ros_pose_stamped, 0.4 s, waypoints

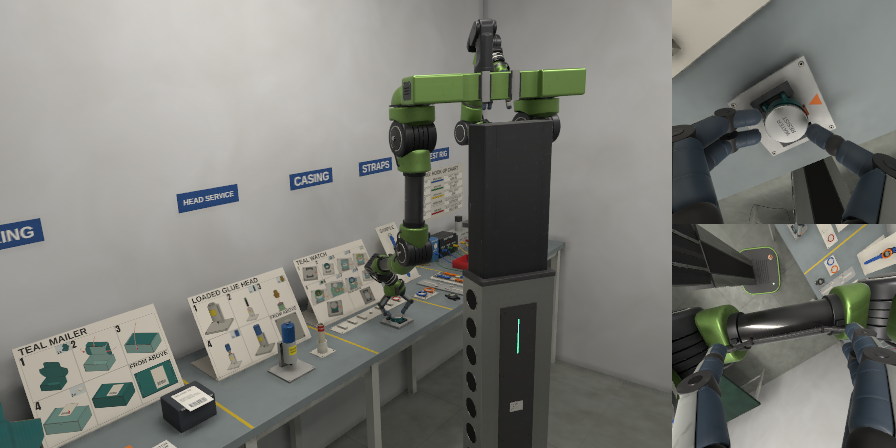R 277 -196 1652, 0 0 -100, 100 0 0, 126, tips 0 -75 146, 12 74 147, -12 74 147. L 398 181 834, -1 -2 -100, -7 -100 2, 44, tips 0 31 130, 12 -30 131, -12 -30 131. Base. Camera -1396 833 1673, 95 -22 -23, -24 -97 -6
right_pose: {position: {x: 0.2765, y: -0.1965, z: 1.6523}, orientation: {x: -0.707, y: -0.707, z: 0.001, w: 0.001}}
right_gripper: {position: 0.1261}
right_thumb: {thumb_x: 0.0000, thumb_y: -0.0748, thumb_z: 0.1456}
right_index: {index_x: 0.0115, index_y: 0.0736, index_z: 0.1467}
right_middle: {middle_x: -0.0115, middle_y: 0.0736, middle_z: 0.1467}
left_pose: {position: {x: 0.3982, y: 0.1810, z: 0.8345}, orientation: {x: 0.999, y: -0.036, z: -0.005, w: 0.008}}
left_gripper: {position: 0.0437}
left_thumb: {thumb_x: 0.0000, thumb_y: 0.0309, thumb_z: 0.1296}
left_index: {index_x: 0.0115, index_y: -0.0299, index_z: 0.1309}
left_middle: {middle_x: -0.0115, middle_y: -0.0299, middle_z: 0.1308}
base: {forward: 0.0000, left: 0.0000, turn_left: 0.000}

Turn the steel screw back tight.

right_pose: {position: {x: 0.2766, y: -0.1967, z: 1.6523}, orientation: {x: -0.707, y: -0.707, z: 0.001, w: 0.001}}
left_pose: {position: {x: 0.3964, y: 0.1809, z: 0.8317}, orientation: {x: 0.959, y: 0.283, z: 0.000, w: 0.010}}
left_gripper: {position: 0.0440}
left_thumb: {thumb_x: 0.0000, thumb_y: 0.0308, thumb_z: 0.1295}
left_index: {index_x: 0.0115, index_y: -0.0292, index_z: 0.1308}
left_middle: {middle_x: -0.0115, middle_y: -0.0292, middle_z: 0.1306}
base: {forward: 0.0001, left: -0.0001, turn_left: 0.000}
